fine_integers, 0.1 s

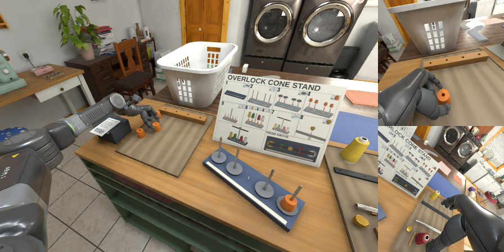R 469 -313 1115, 0 0 -100, 100 0 0, 96, tips 15 -12 123, 21 106 124, 4 106 125, -13 107 122, -28 104 102. L 608 474 844, 8 -46 -88, -99 -17 0, 25, tips 15 -19 124, 15 -75 126, 6 -43 74, -10 -40 66, -21 -40 59. Base. Head 25 35. Camera 118 39 1338, 69 35 -63, 43 -90 -4
46934,-31330,111502,22209,22204,29,9600,1496,-1204,12306,2111,10565,12424,395,10633,12532,-1255,10669,12162,-2815,10437,10223,60819,47360,84355,21251,-17929,5251,2516,1492,-1902,12441,1499,-7505,12573,637,-4332,7382,-990,-4033,6604,-2098,-3958,5938,0,0,0,4417,6036

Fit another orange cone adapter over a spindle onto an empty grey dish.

46913,-31345,111501,22216,22212,46,9600,1492,-1200,12307,2113,10562,12425,393,10631,12533,-1256,10666,12164,-2815,10434,10224,60817,47369,83705,21268,-17928,5258,2533,1505,-1848,12444,1496,-7495,12571,634,-4361,7348,-997,-4027,6546,-2147,-3961,5875,3,1,0,4413,6037
